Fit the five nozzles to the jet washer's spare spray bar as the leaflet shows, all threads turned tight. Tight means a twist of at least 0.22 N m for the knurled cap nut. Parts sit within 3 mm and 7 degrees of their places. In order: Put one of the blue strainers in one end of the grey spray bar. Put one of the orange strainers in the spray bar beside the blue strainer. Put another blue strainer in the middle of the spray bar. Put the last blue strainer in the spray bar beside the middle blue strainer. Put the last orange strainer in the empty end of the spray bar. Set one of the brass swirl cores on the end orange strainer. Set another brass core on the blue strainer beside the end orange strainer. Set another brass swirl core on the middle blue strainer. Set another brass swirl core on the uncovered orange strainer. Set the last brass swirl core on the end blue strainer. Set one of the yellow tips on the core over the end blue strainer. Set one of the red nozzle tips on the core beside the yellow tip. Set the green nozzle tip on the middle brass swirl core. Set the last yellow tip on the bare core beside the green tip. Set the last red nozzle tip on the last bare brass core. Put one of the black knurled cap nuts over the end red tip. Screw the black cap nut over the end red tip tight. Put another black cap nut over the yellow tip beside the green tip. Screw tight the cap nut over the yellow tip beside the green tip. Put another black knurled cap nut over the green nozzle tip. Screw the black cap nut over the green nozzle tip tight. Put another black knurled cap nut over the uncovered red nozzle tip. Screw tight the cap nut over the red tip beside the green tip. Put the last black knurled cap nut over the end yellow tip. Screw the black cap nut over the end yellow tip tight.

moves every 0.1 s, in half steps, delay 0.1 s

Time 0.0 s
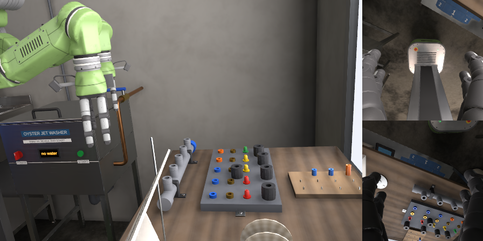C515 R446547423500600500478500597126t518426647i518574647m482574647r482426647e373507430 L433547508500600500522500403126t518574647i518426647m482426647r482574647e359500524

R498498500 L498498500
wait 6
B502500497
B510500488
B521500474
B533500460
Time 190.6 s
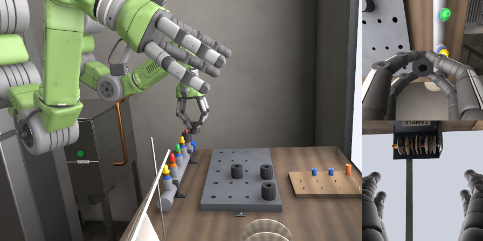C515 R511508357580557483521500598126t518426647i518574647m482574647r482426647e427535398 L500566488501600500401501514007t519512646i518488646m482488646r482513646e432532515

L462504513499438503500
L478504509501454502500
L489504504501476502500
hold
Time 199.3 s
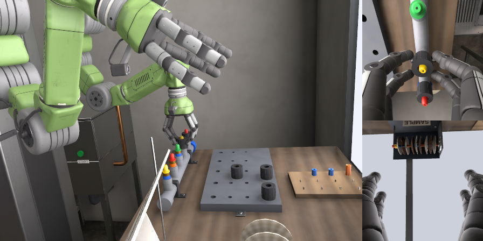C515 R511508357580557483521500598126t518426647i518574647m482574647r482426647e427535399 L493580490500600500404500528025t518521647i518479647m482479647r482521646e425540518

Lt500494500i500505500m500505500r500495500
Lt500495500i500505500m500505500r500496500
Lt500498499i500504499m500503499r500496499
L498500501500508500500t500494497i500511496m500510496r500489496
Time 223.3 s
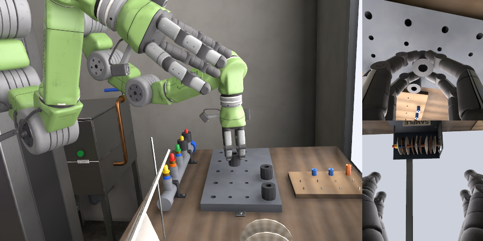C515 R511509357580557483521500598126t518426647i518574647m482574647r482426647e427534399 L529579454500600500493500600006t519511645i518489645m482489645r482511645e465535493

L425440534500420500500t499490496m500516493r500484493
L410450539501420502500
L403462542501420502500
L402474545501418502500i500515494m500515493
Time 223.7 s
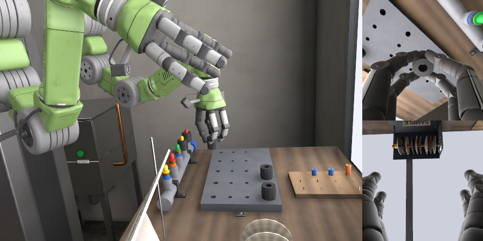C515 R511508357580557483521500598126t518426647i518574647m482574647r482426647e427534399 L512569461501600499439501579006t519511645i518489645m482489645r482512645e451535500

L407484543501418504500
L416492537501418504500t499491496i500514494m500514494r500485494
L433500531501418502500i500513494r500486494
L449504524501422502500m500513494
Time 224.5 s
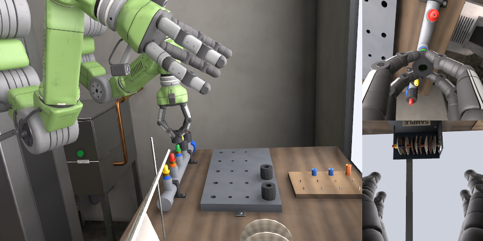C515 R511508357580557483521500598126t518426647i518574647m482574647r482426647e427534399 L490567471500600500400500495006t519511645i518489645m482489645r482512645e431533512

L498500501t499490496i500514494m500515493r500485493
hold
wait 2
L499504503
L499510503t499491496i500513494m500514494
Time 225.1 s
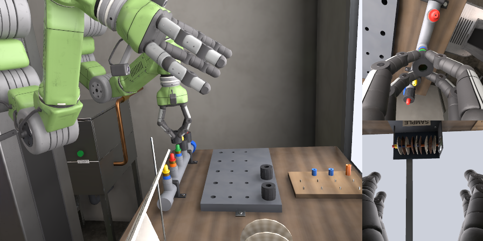C515 R511508357580557483521500598126t518426647i518574647m482574647r482426647e427534399 L490567471500600500400500495006t519511645i518489645m482489645r482512645e431533512

L499516503e495504504
L498522501
L498528501
L499530503
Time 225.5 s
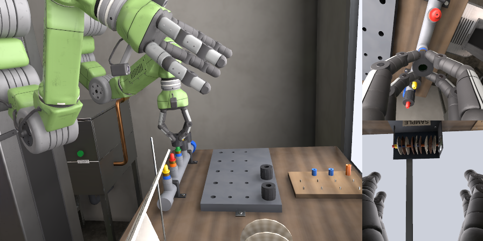C515 R511508357580557483521500598126t518426647i518574647m482574647r482426647e427534399 L490571471500600500400500495006t519511645i518489645m482489645r482512645e431535513

L499528503
L498526501
L498520501
L498514501
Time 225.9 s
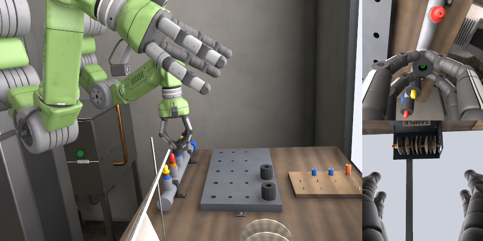C515 R511508357580557483521500598126t518426647i518574647m482574647r482426647e427534399 L490577471500600500400500495006t519511645i518489645m482489645r482512645e430539513

L499506503
L499502503499508498500
L498502501500546500500
L498502501500588500500
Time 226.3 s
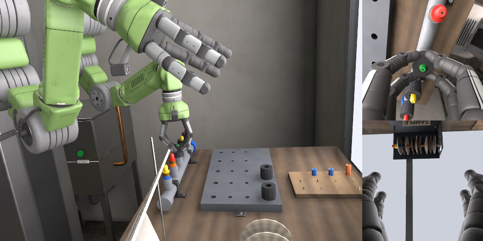C515 R511508357580557483521500598126t518426647i518574647m482574647r482426647e427534399 L490579471500600500400500501006t519511645i518489645m482489645r482512645e430539513

L498502501500610500500
L498502501500614500500
Re502500499 L498502501500616500500e495476504
L498502501500616500500
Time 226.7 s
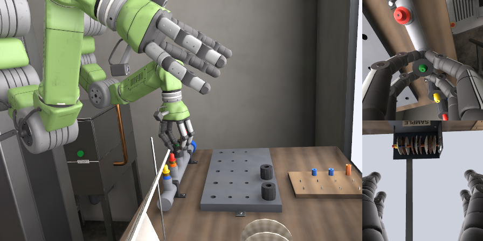C515 R511508357580557483521500598126t518426647i518574647m482574647r482426647e427534399 L490579471500600500430500571006t519511645i518489645m482489645r482512645e429535514

L498502501500614500500
L496502501500614500500
L498502501500614500500
L498502501500614500500
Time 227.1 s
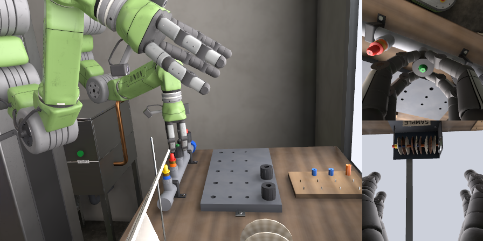C515 R511508357580557483521500598126t518426647i518574647m482574647r482426647e427534399 L490579470500600500506500600006t519511645i518489645m482489645r482512645e428531514

L499502503500614500500
L499502503500614500500
L499502503500614500500e500494500
L499502503500614500500
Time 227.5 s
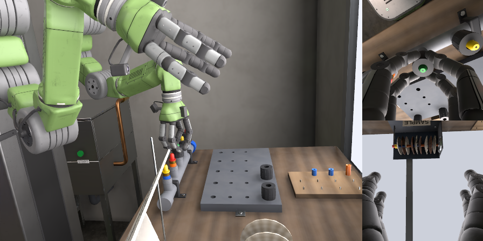C515 R511508357580557483521500598126t518426647i518574647m482574647r482426647e427534399 L490579471500600500578500562006t519511645i518489645m482489645r482512645e428529515

L499502503500612500500e500502500
L499502503500612500500
L499502503502614499500e500502500
Re500500500 L499502503502614499500e500506500
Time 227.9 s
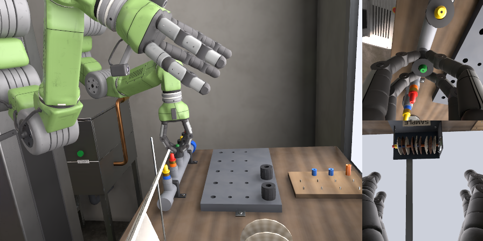C515 R511508357580557483521500598126t518426647i518574647m482574647r482426647e428535398 L490579471500600500599500484006t519511645i518489645m482489645r482512645e428528515

L499502503500614500500
Re498500501 L499502503500614500500e500498500
L499502503500614500500
L499502503500614500500
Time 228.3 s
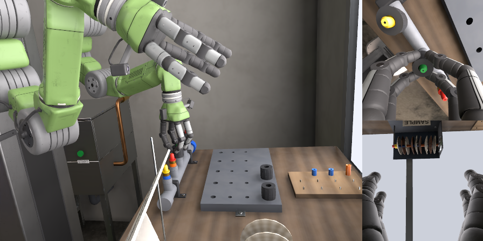C515 R511508357580557483521500598126t518426647i518574647m482574647r482426647e427535399 L490579471500600500563500422006t519511645i518489645m482489645r482512645e428528515

L499502503500614500500
L499502503500614500500
L501502502500614500500
L500502500500606500500
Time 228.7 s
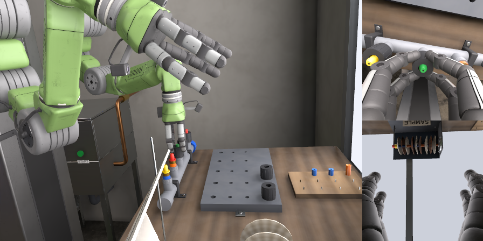C515 R511508357580557483521500598126t518426647i518574647m482574647r482426647e427535399 L490579471500600500474500403006t519511645i518489645m482489645r482512645e427524515

L498500501500566500500
L499500503498526501500
hold
hold
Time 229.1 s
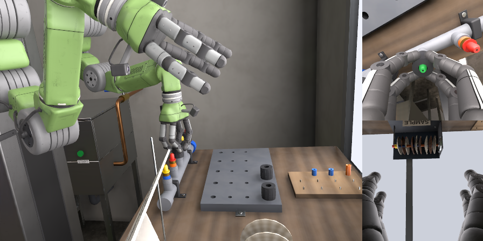C515 R511509357580557483521500598126t518426647i518574647m482574647r482426647e427535399 L490579471499600500438500422006t519511645i518489645m482489645r482512645e427523515

Le502508499
Lt499496498i500508497m500508496r500491496
Lt499504500i500498500m500498500r500502500
L498502501500496500500t499510501i500490501m500490501r500509501
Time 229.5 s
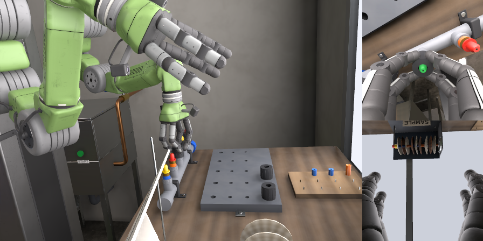C515 R511508357580557483521500598126t518426647i518574647m482574647r482426647e428535398 L490579471500600500438500422007t519512645i518488645m482489645r482512645e427524515

L498502501500488500500t499510502i500489502m500489502r500510502
L498500501500472500500t499510502i500489502m500489502r500510502
L498498501499434498500t500504501i500496501m500495501r500504501
L498498501501400497500t500501500m500499500
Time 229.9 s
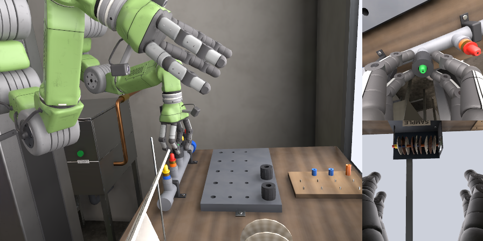C515 R511508357580557483521500598126t518426647i518574647m482574647r482426647e428535398 L490580471500600500451500413030t518523647i518477647m482478647r482523647e427525515

L498498501500386500500t500499500i500501500r500499500
L499500503500384500500m500501500
L499500503500382500500t500499500
L498500501500382500500
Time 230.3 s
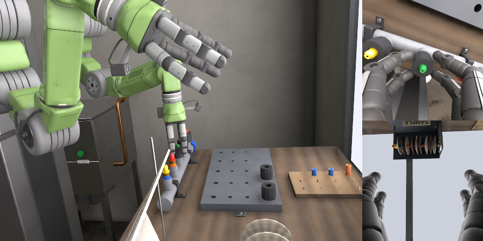C515 R511508357580557483521500598126t518426647i518574647m482574647r482426647e428535398 L490580471500600500531500405029t518523647i518478647m482478647r482522647e428530515

L498498501500382500500
L498498501500382500500
L499500503500382500500
L499500503500382500500
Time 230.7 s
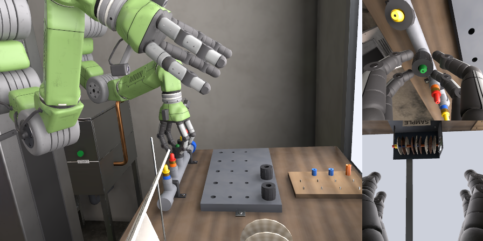C515 R511508357580557483521500598126t518426647i518574647m482574647r482426647e428535398 L490580471500600500588500453029t518522647i518478647m482478647r482522647e428533514

L498498501500382500500
L498498501500382500500
L498500501500382500500
L499500503500382500500e504508499
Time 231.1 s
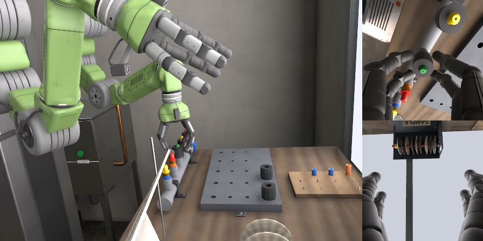C515 R511508357580557483521500598126t518426647i518574647m482574647r482426647e428535398 L490580471500600500593500537028t518522647i518478647m482478647r482522647e429538514

L499500503500382500500
L499500503498382501500e502504499
L498500501498382501500e504500499
L498498501500382500500e502496499
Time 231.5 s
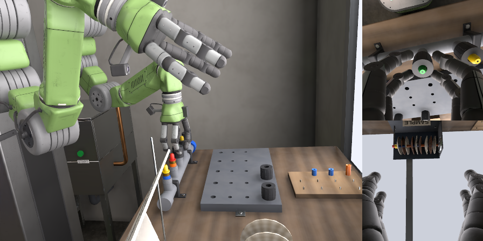C515 R511508357580557483521500598126t518426647i518574647m482574647r482426647e427535399 L490580471500600500521500598028t518522647i518478647m482478647r482522647e430540513

L498500501500382500500e500498500
L499500503500382500500e502500499
L499500503500382500500e502502499
L498498501500390500500e502500499
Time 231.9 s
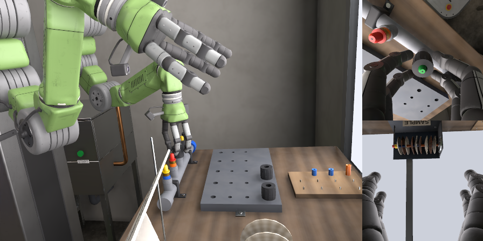C515 R511509357580557483521500598126t518426647i518574647m482574647r482426647e427535399 L490580471500600500439500579028t518522647i518478647m482478647r482522647e430540513

L498498501500430500500
L499498503500472500500
hold
hold
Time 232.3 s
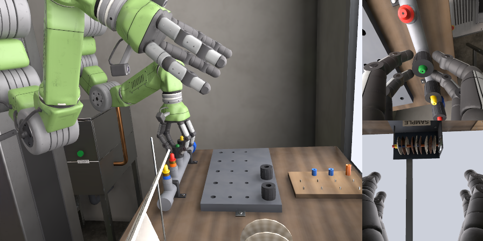C515 R511508357580557483521500598126t518426647i518574647m482574647r482426647e427535399 L490580471500600500412500547028t518522647i518478647m482478647r482522647e430540513

hold
hold
hold
L499500503
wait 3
L498500501t500494500i500505500m500505500r500494500
hold
Lt500494500i500505500m500506500r500494500
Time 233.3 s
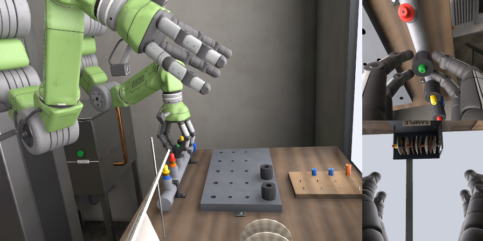C515 R511508357580557483521500598126t518426647i518574647m482574647r482426647e427535399 L490580471500600500412499547023t518519647i518480647m482480647r482519647e430540513

Lt500495500i500505500m500506500r500494500
Li500505500m500505500
L498498501499508498500t500493497i500509496m500509496r500490496
L498500501499546498500t500488494i500516492m500516492r500483491
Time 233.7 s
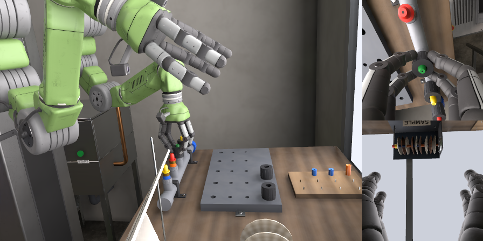C515 R511508357580557483521500598126t518426647i518574647m482574647r482426647e427535399 L490580471500600500412500547015t518515647i518484647m482485647r482515647e430540513

L498500501500588500500m500514493r500484492
L498498501500610500500t500492497i500510496m500510496r500489496
L498496501500614500500t500491497i500513496m500512496r500487495
L498496501500612500500t499489496i500516494m500515494r500484493
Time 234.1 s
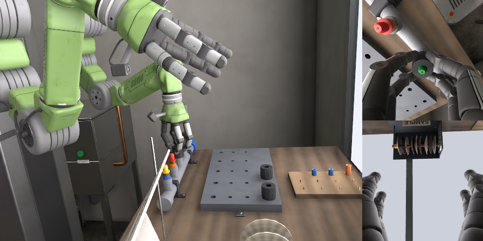C515 R511508357580557483521500598126t518426647i518574647m482574647r482426647e427535399 L490580471500600500457500590009t519512646i518487645m482488645r482512646e429537514

L498498501500612500500t499488494i500518492m500517492r500482491
L498498501500614500500t499490495i500516493m500514493r500484493
L497498503500614500500t499491496i500513494m500512494r500486494
L499498503500614500500t499492497i500512495m500511495r500488495
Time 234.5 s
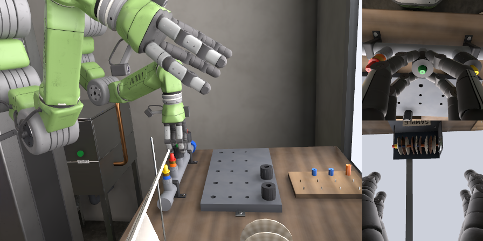C515 R511508357580557483521500598126t518426647i518574647m482574647r482426647e427535399 L490580471500600500538500592008t519511646i518488646m482489645r482511645e428533514

L499498503500612500500
L497498503500612500500i500511496m500510496
L499498503500614500500t499493497r500489496
L499498503500614500500
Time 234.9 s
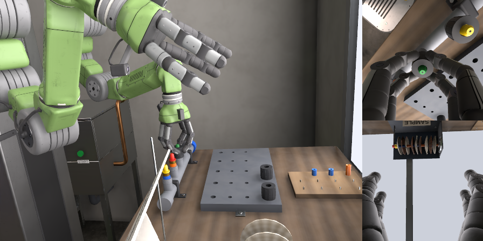C515 R511508357580557483521500598126t518426647i518574647m482574647r482426647e427535399 L490580471500600500594500534008t519512646i518487646m482489645r482511646e428530514

L497498503500612500500i500510496m500509496r500490496e498498501
L499498503497612499500t500494497
Re500500500 L499498503498614501500i500509496r500490496e500504500
L499498503500614500500m500508496r500491496
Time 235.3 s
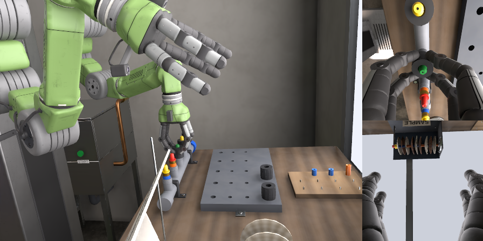C515 R511508357580557483521500598126t518426647i518574647m482574647r482426647e427535398 L490580471500600500589500454009t519512646i518487646m482488646r482512646e428529515

L499498503499614498500i500510496m500509496r500490496
L499498503499614498500t499493497i500511496m500510496r500489495
L499498503500612500500t499492497i500512495m500511496r500487495
L499498503500612500500m500511495
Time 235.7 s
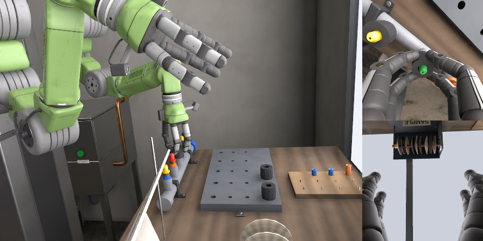C515 R511508357580557483521500598126t518426647i518574647m482574647r482426647e427535399 L490581471500600500525500403009t519512646i518487646m482489645r482512646e427526515

L499498503500614500500
L499498503500614500500r500488495
L499498503500614500500
L499498503498614501500t499493497i500510496m500509496r500489495
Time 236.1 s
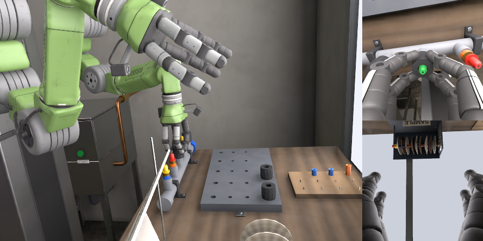C515 R511508357580557483521500598126t518426647i518574647m482574647r482426647e427535399 L490581471500600501446500416008t519511646i518487646m482489645r482511646e427523515

L498498501498606501500
L498498501500566500500
L498498501499526498500
Lt499495498i500508497m500507497r500492497
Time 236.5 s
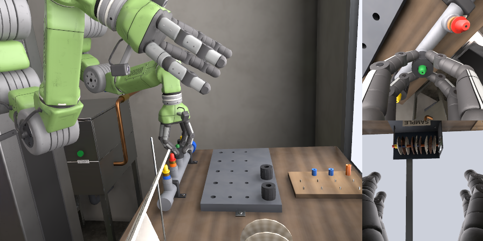C515 R511508357580557483521500598126t518426647i518574647m482574647r482426647e427535399 L490581471500600500408500462009t519512646i518487646m482489645r482511646e427524515

L499498503500500500500t499496499i500506498m500505498r500493498
Lm500506498
Lr500493497
Lt500496498i500505498m500504498r500495497
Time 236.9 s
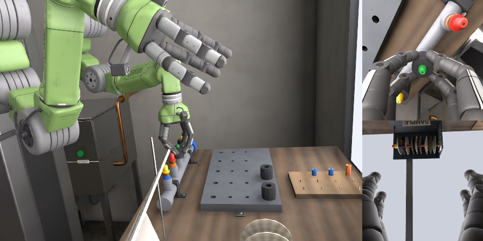C515 R511508357580557483521500598126t518426647i518574647m482574647r482426647e427535399 L490581471500600500407500463010t519512646i518487646m482488646r482512646e427524515

Lt500499499i500502499m500502499r500498499e502508499
Lt500501500i500499500m500499500r500501500
L498498501t500501500i500499500m500499500
L498498501500498500500t500502500i500498500m500498500r500502500
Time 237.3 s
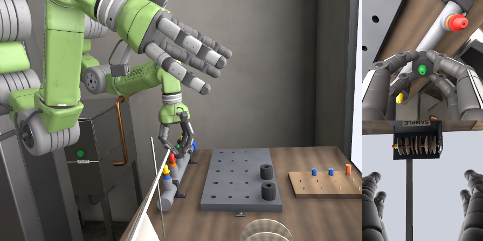C515 R511508357580557483521500598126t518426647i518574647m482574647r482426647e428535398 L490581471500600500407500463012t519513646i518486646m482487646r482513646e427525515

L498498501500488500500t500503500i500497500m500497500r500502500
L499498503500470500500t499507500i500494500m500493500r500507500
L499498503500434500500t499508500i500491500m500490500r500510500
L498500501500400500500t499505500m500493500
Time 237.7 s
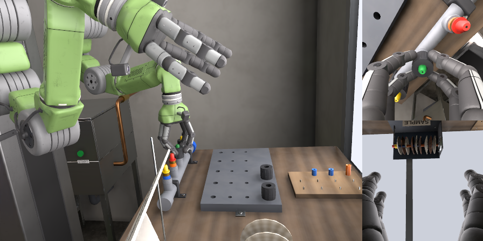C515 R511508357580557483521500598126t518426647i518574647m482574647r482426647e428535398 L490580471500600500415500448021t519519646i518481646m482482646r482517646e427526515

L498500501500384500500t500502500i500498500m500497500r500503500
L498500501500382500500i500501501m500500501
L498500501500380500500
L499500503500380500500
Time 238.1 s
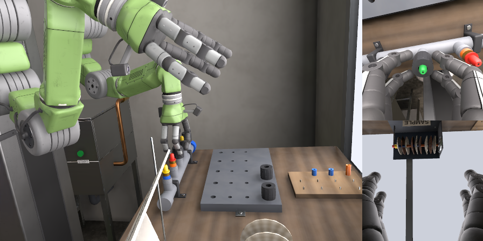C515 R511508357580557483521500598126t518426647i518574647m482574647r482426647e428535398 L490581471500600500482500402029t519522646i518477646m482478646r482523646e428531515

L499498503500380500500
L498498501500380500500
L498500501500380500500
L498500501500382500500
